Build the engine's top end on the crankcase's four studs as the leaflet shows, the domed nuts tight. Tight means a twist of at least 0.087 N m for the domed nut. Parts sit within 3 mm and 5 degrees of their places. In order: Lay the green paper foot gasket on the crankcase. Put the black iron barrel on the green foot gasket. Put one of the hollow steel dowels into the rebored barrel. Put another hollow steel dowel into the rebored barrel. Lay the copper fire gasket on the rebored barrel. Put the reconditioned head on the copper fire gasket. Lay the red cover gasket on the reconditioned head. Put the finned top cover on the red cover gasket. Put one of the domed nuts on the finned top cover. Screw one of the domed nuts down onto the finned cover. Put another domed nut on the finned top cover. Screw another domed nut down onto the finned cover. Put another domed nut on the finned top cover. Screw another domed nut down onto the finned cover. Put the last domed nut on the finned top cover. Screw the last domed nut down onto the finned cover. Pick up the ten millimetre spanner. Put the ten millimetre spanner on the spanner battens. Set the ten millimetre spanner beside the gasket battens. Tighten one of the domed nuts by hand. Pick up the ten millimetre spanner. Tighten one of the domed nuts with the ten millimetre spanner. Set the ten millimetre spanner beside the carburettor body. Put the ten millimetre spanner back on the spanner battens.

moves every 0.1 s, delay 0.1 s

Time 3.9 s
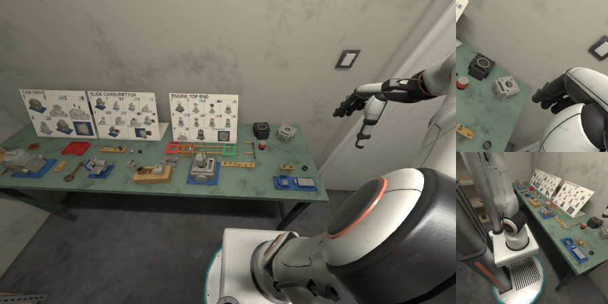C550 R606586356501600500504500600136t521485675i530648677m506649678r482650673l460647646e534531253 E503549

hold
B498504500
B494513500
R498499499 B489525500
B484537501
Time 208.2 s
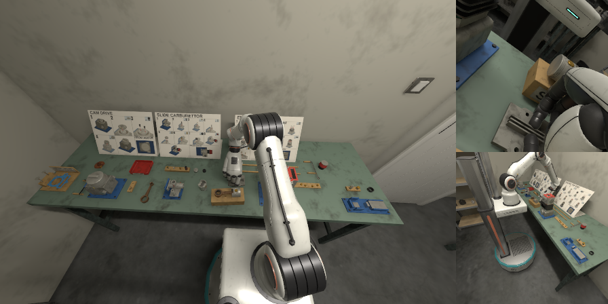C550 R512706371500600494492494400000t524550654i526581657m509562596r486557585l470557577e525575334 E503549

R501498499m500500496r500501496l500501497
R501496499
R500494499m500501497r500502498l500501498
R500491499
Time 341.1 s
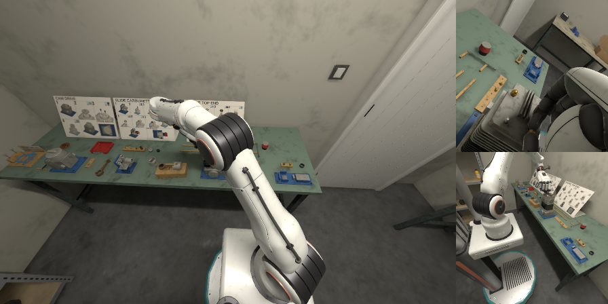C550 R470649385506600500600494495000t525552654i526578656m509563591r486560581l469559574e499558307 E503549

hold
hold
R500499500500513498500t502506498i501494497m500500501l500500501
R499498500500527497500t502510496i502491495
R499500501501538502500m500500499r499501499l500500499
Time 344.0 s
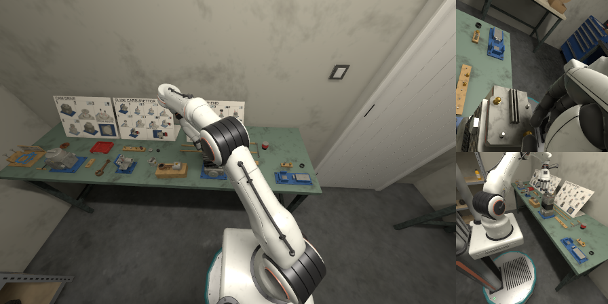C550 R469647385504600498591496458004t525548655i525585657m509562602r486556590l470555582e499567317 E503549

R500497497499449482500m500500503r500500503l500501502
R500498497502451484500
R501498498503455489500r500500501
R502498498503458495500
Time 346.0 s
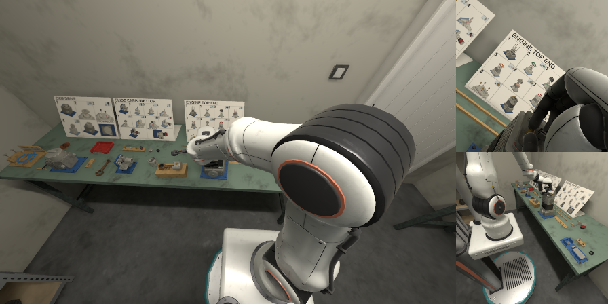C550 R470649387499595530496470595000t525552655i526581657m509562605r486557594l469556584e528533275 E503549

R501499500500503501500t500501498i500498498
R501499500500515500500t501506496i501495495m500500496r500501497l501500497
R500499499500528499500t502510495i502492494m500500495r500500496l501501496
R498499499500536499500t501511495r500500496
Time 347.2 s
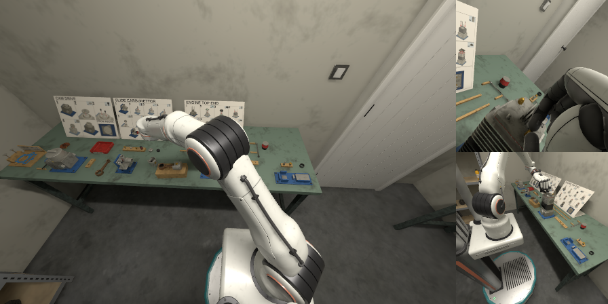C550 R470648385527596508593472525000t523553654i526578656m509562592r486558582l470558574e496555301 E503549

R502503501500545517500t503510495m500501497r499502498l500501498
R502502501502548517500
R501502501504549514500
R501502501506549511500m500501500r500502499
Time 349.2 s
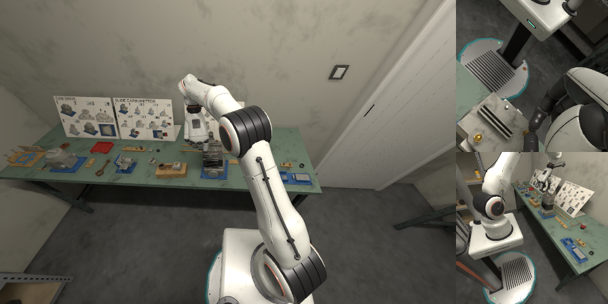C550 R468646386496598518522518404000t525552654i526580655m509564589r486561579l469560572e510559316 E503549

R501501500491465495500i500504501m500499508r500495507l501497508
R501502499491466493500i500502500m500500504r500498508l501498507
R500502499492460491500t499500500m500500508r500500506l500500504
R501502499493453490500m500500503r500501505l500500502
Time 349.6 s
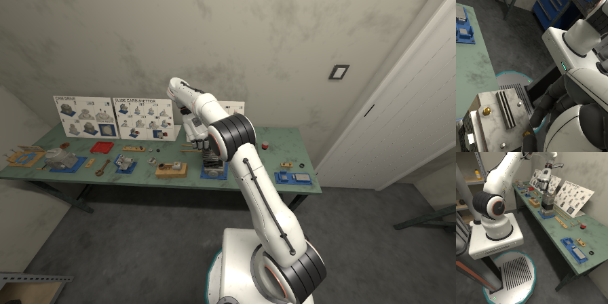C550 R469646385496600502569504428004t525549655i526585656m509562597r486557588l470556581e503567319 E503549

R501500498495448487500m500500503r500500503l500500502
R501497497496447483500m500500503r500500503
R500497497499449482500r500500502l501500502
R500498498502451484500l501500502
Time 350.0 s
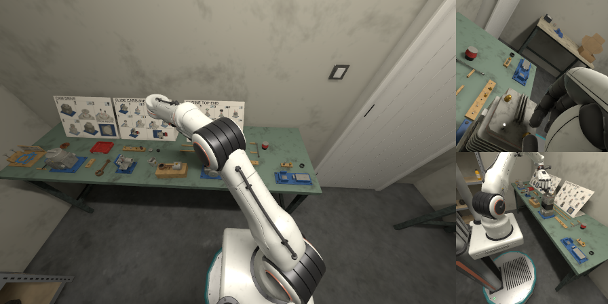C550 R470646385517599499599483497003t524549655i526585656m509562603r486558593l469556583e495564311 E503549

R501498498504454489500m499500502
R502498498503458495500l500499501
R503498498502460499500
R503499498501461501500
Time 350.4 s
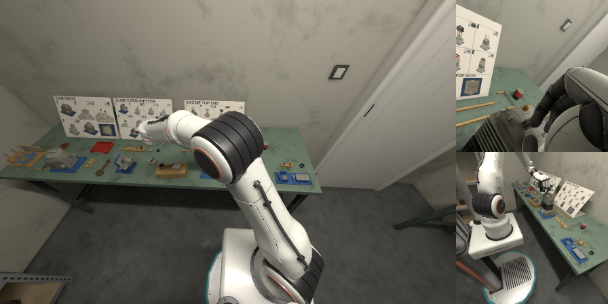C550 R471646387525595517577470557003t524549655i526585656m508562605r486558594l470556585e501549295 E503549

R502499498501461501500
R502499499501461501500
R502501499500461501500
R502505499500462502500
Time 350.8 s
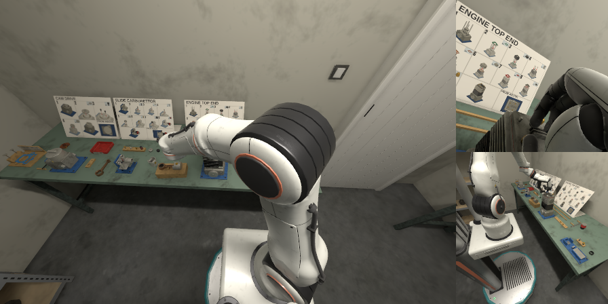C550 R470646388512595528533469590003t524549655i526585656m508562605r486558593l469555585e517537282 E503549

R503507498500467502500
R503505497500480501500
R502504498t500498501
hold
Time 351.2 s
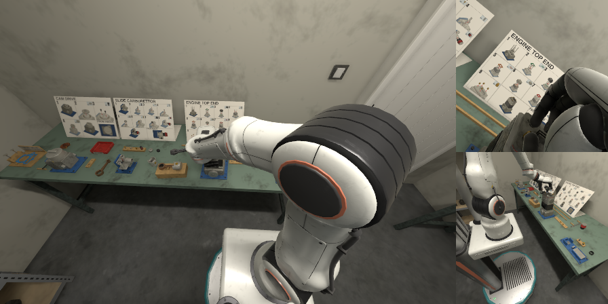C550 R470647388500595530496470595001t525551653i526585656m508562605r486558593l469555585e528533275 E503549

R501502499500500501500t500496502
Rt500495503
hold
Rt500500501
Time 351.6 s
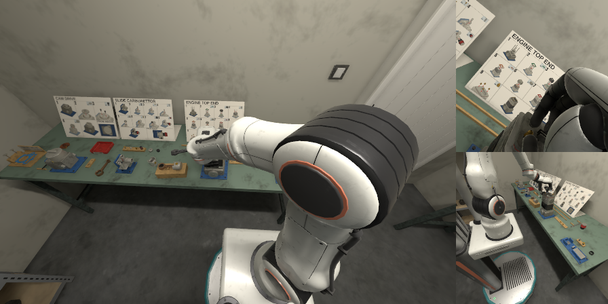C550 R470648387499595530496470595005t524547655i526585656m508562605r486558593l469555585e529532274 E503549

Rt500502499
R502500499t500507499i500496500
R502501499
R501501499500501500500i500495500
R501500499t500498500i500495500
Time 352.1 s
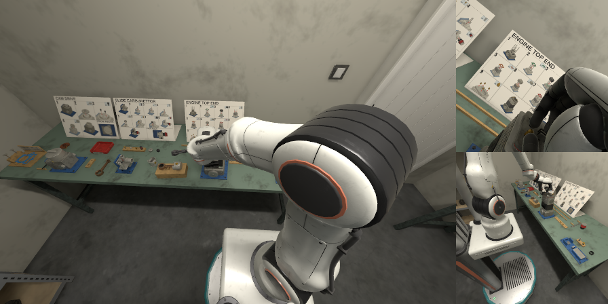C550 R470649387499595530496470595000t524552655i526583657m508562605r486558593l469555585e529533275 E503549

Ri500495500
Rt500499500i500499500
R501499500500509500500t501504499i501497498m500500499r500500499l501500499
R500499499500524500500t501509497i501493496m500500496r500500496l501501496
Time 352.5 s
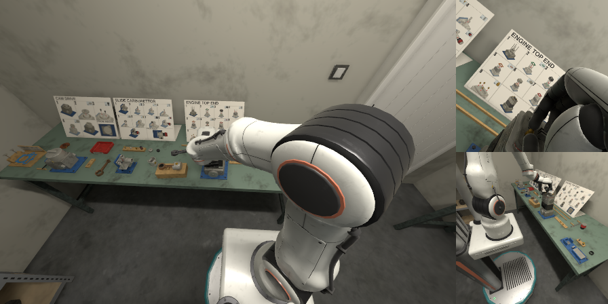C550 R470649387499595530497470595000t524550655i526580657m509561605r486558593l469555585e528533275 E503549

R498499499500534500500t502511495i502490494m500500495
R498499499500538499500t502511495m500500495r500500496l501501496
R498499499500540499500t502511495i501492496m500500495r500500496l501501496
R498499500500540499500m500500496r500500496
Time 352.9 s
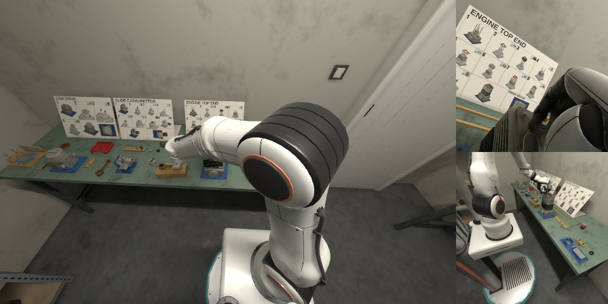C550 R471649387512595528539470587000t524552655i527577655m509561600r486557590l470556581e517537282 E503549

R498499500500541499500m500500496r499501496l500501497
R498500501500541500500m500500496r499501496l500501497
R498500501499539501500
R499500502499539502500m500500496r500501496l500501497
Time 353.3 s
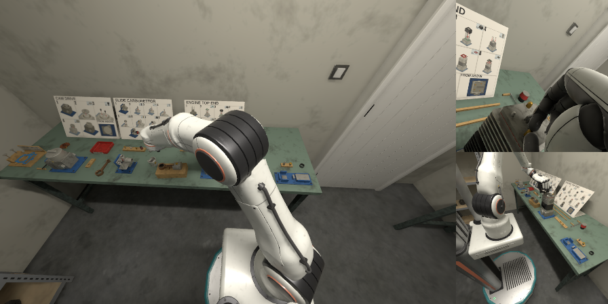C550 R471648386525595516582470549000t523552655i526577656m509562595r486558585l470558576e500549295 E503549

R500501502499541508500
R501502502499544516500i502492495m500501497r500501497l500501497
R502502501501547518500i502491495m500502498r500502498
R501502501504549515500
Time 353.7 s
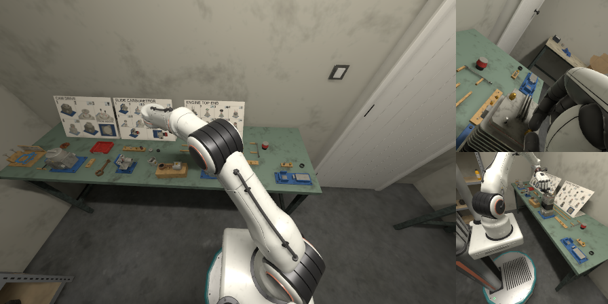C550 R470649385517598500598483492000t523553654i526578656m509562591r486559581l469559573e494564310 E503549

R501502501505549511500
R501501501506547509500
R501500500507542508500
R501500500509535508500
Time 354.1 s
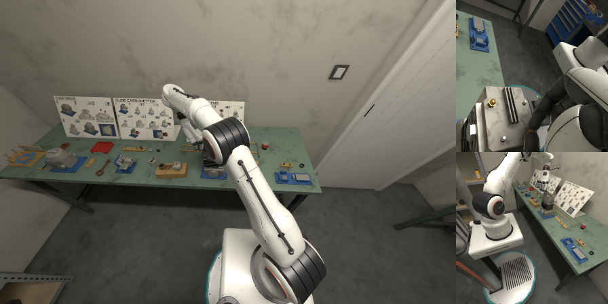C550 R468649385500600503569502428000t524554654i526578656m509563589r486560580l469559572e500569320 E503549

R501500499510531507500
R501500500509532505500
R500500500507534503500
R501500500504524503500
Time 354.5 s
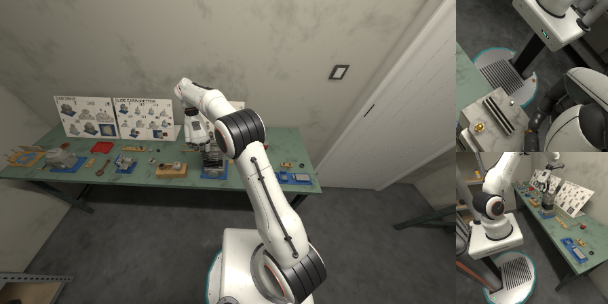C550 R468649386497598518525518405000t524553654i527578655m509563589r486560580l469559572e508561318 E503549

R502500500502510502500
hold
hold
R502497500t501508496i501492496
